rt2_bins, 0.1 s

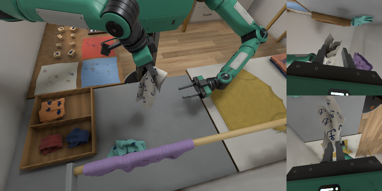R 517 -167 367, 1 42 -91, -100 1 0, 10. L 520 16 158, 1 -99 -16, 100 1 -1, 43. Base. Camera 826 -283 719, -50 15 -85, 24 97 3

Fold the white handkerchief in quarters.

0 128 128 128 128 128 128 241 133 119 127 127 128 130 163 128 128 128
